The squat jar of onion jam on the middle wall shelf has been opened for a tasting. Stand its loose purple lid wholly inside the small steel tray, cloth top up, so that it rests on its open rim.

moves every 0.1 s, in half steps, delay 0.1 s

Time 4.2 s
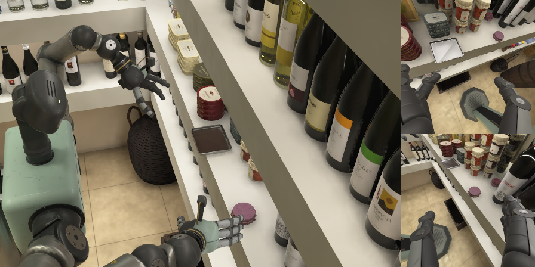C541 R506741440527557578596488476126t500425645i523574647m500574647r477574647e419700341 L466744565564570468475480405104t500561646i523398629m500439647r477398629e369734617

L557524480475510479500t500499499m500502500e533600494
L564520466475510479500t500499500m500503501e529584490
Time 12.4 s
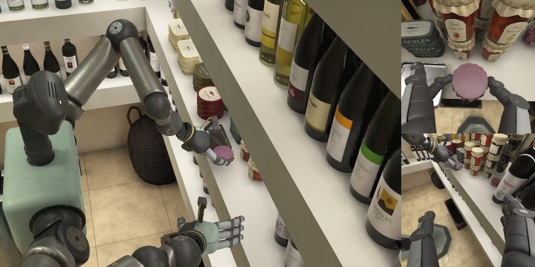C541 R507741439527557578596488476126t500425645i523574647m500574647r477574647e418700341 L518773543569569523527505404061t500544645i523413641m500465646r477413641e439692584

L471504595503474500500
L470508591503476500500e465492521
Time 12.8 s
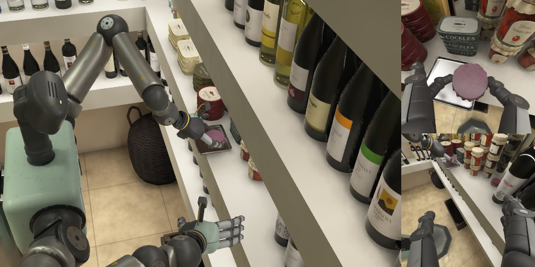C541 R507741440527557578596488476126t500425645i523574647m500574647r477574647e418700341 L512774564563569536544506410061t500544645i523413641m500465646r477413641e430692591

L479510557
L487508536
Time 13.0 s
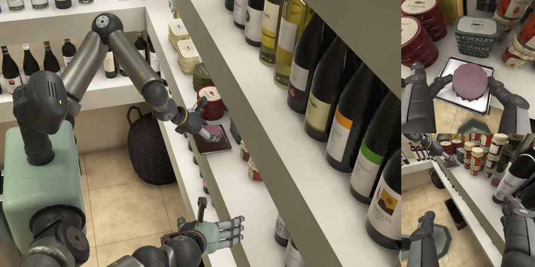C541 R506741439527557578596488476126t500425645i523574647m500574647r477574647e418700341 L509775571562569538548506412061t500544645i523413641m500465646r477413641e426692594

L494504517
hold
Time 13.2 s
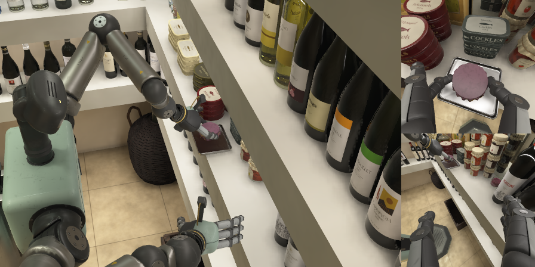C541 R506741440527557578596488476126t500425645i523574647m500574647r477574647e418700341 L508776575562569538548506412061t500544645i523413641m500465646r477413641e423694598

L497498497
hold
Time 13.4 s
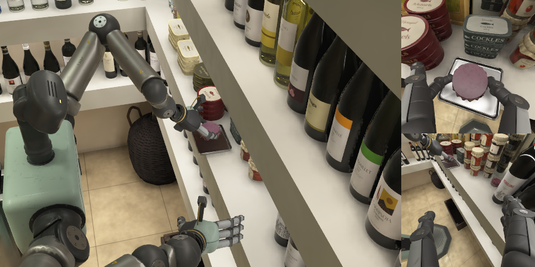C541 R507741440527557578596488476126t500425645i523574647m500574647r477574647e418700341 L509776575562569538548506412061t500544645i523413641m500465646r477413641e423695598

L497504500
L497520500501500501500
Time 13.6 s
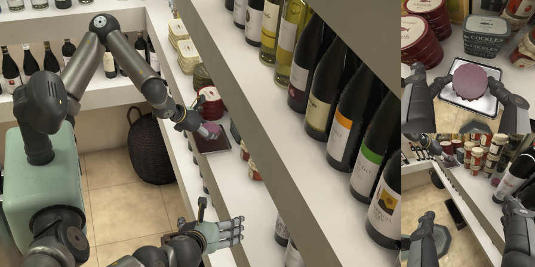C541 R507741439527557578596488476126t500425645i523574647m500574647r477574647e418700341 L508776575562569539548506412061t500544645i523413641m500465646r477413641e423695598

L499530501
L500528500503500500500
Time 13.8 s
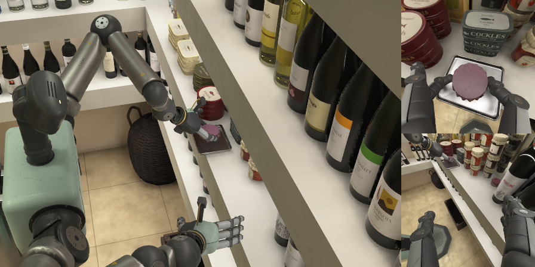C541 R506741439527557578596488476126t500425645i523574647m500574647r477574647e418700341 L508779575561569539548507412061t500544645i523413641m500465646r477413641e424695598

L499520499
hold
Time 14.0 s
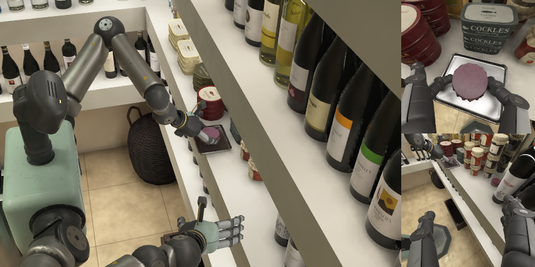C541 R507741440527557578596488476126t500425645i523574647m500574647r477574647e418700341 L509783575561569540548508413061t500544645i523413641m500465646r477413641e427697597

hold
hold
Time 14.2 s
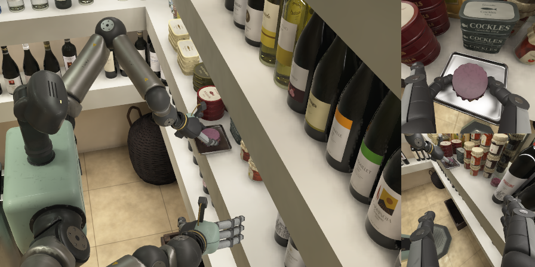C541 R507741439527557578596488476126t500425645i523574647m500574647r477574647e418700341 L509783574561568540548508413061t500544645i523413641m500465646r477413641e427697597

hold
Lt500492499m500512498
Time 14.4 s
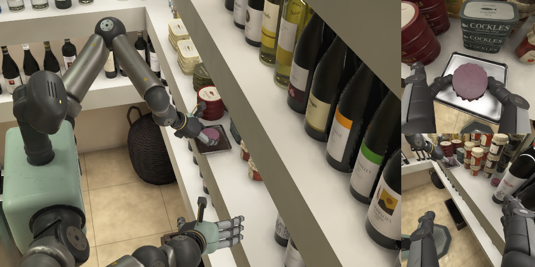C541 R506741439527557578596488476126t500425645i523574647m500574647r477574647e418700341 L509783574561568540548508413061t500544645i523413641m500465646r477413641e427697597

Lt500499500m500501500
Lt500501500i500499500m500499500r500499500
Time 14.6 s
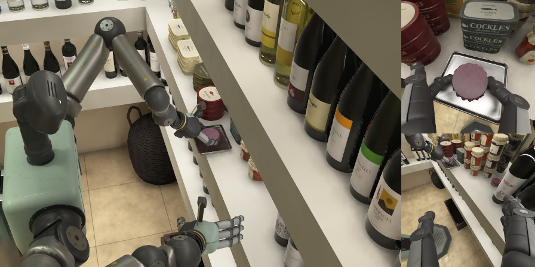C541 R506741439527557578596488476126t500425645i523574647m500574647r477574647e418700341 L509783574561568540548508413061t500544645i523413641m500465646r477413641e427697597

hold
Lt500501500
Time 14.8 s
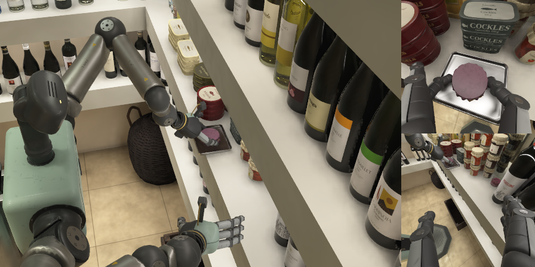C541 R507741439527557578596488476126t500425645i523574647m500574647r477574647e418700341 L509783574561569540548508413064t500545645i523413641m500463647r477413641e427697597

Lt500501500m500499500
Lt500505500i500501501m500496500r500501501
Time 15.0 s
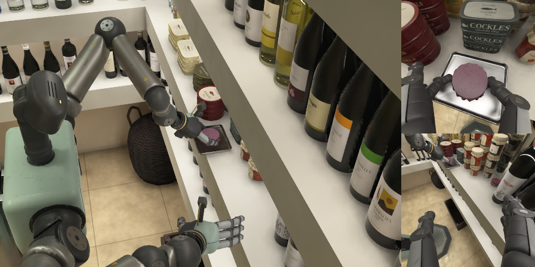C541 R507741439527557578596488476126t500425645i523574647m500574647r477574647e418700341 L509783574561569540548508413065t500546645i523413641m500463647r477413641e427697597

Lt500508500i500493495m500489500r500493495
Lt500506500i500490492r500490492
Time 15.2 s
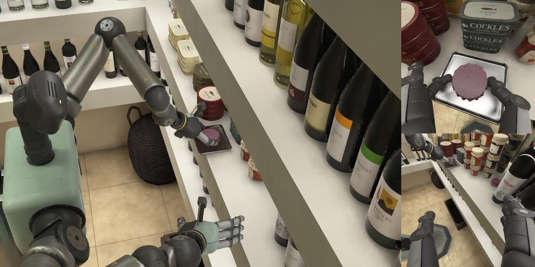C541 R506741439527557578596488476126t500425645i523574647m500574647r477574647e418700341 L509783574561568540548508413069t500547645i523412641m500461647r477412641e427697597

Lt500502500i500490492m500494500r500490492
Lt500499500
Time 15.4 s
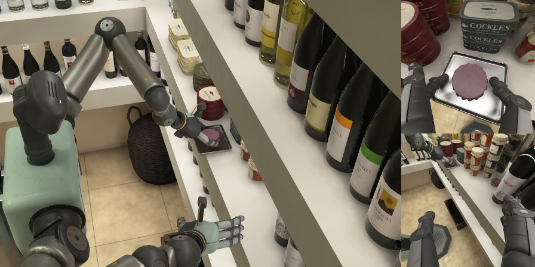C541 R507741439527557578596488476126t500425645i523574647m500574647r477574647e418700341 L509783574561569540548508413080t500551645i523409638m500454647r477409638e427697597

Lt500498500i500494495r500494495
L494492500t500497500
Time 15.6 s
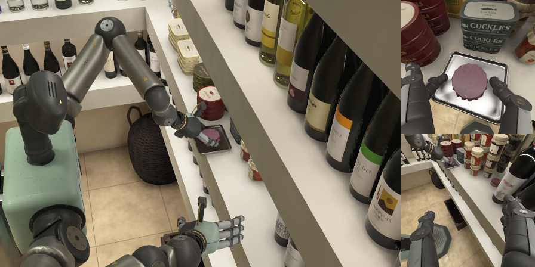C541 R507741439527557578596488476126t500425645i523574647m500574647r477574647e418700341 L509783574561568540548508413080t500551645i523406636m500453647r477406636e427697597

L490476498t500498500i500495496r500495496
L482458489e482472489
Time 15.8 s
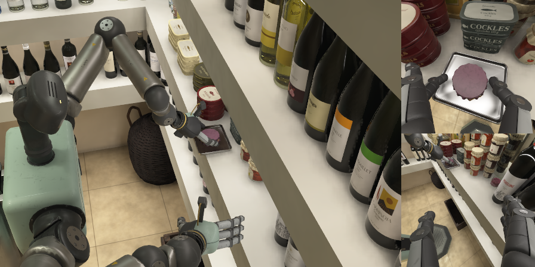C541 R507741439527557578596488476126t500425645i523574647m500574647r477574647e418700341 L508782574561569540548508413079t500550645i523406636m500453647r477406636e427697597

L467440476499500501500
L453432459498498504500i500496497r500496497e473442471
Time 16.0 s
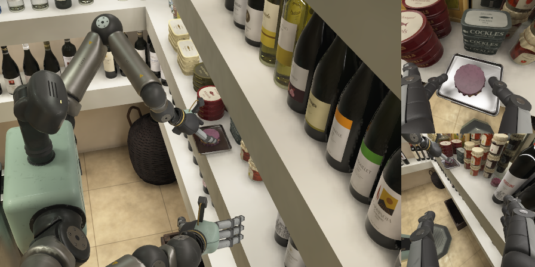C541 R507741440527557578596488476126t500425645i523574647m500574647r477574647e418700341 L505775572561569539548508412078t500549645i523404635m500453647r477404635e423691595

L446438441495498507500i500496497r500496497e475426450
L446446427495500510500i500496497r500496497e481428441
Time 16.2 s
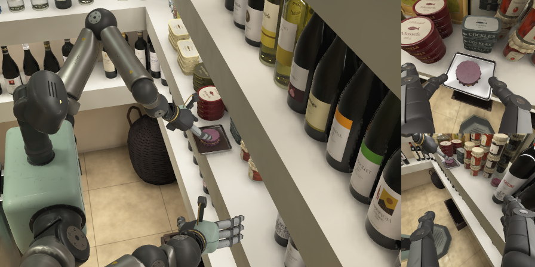C541 R506741440527557578596488476126t500425645i523574647m500574647r477574647e418700341 L501769567560570539548508413078t500549645i523402633m500453647r477402633e421688593

L455460419495500510500i500496496r500496496e495446442
L468472424495500507500e502456441
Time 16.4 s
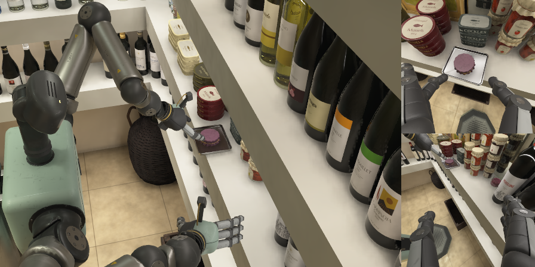C541 R506741439527557578596488476126t500425645i523574647m500574647r477574647e418700341 L494763556557573537547507412078t500549645i523400631m500453647r477400631e419677584

L478482438495500507500e498458442
L489490461497500506500e496466455
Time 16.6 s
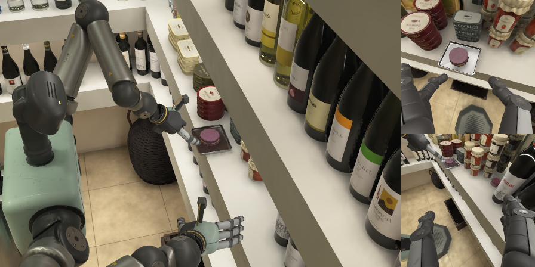C541 R507741439527557578596488476126t500425645i523574647m500574647r477574647e418700341 L492761550556575536547507412078t500549645i523398630m500453647r477398630e419674580

L494496484e498484477
hold
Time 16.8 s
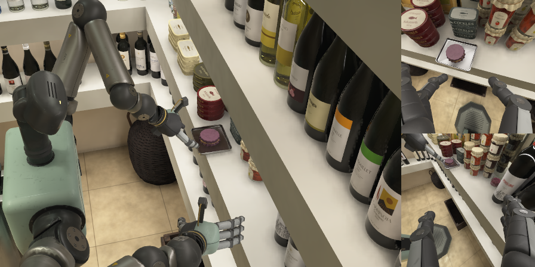C541 R507741439527557578596488476126t500425645i523574647m500574647r477574647e418700341 L492760546555576536547508412078t500549645i523398629m500453647r477398629e418670575

hold
hold
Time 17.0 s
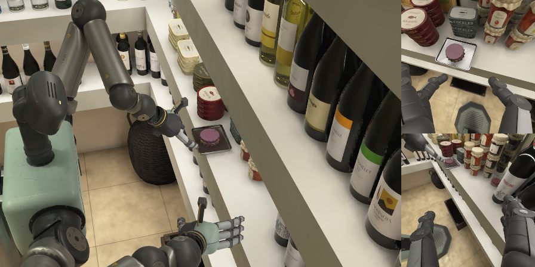C541 R507741439527557578596488476126t500425645i523574647m500574647r477574647e418700341 L491760547555576536547507412078t500549645i523398629m500453647r477398629e418670574

hold
hold
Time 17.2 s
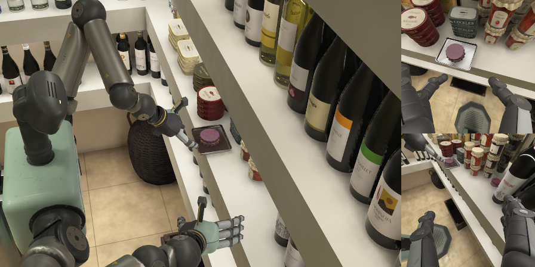C541 R507741440527557578596488476126t500425645i523574647m500574647r477574647e418700341 L491760547554576536547507412078t500549645i523398629m500453647r477398629e418670574

L499498499
hold
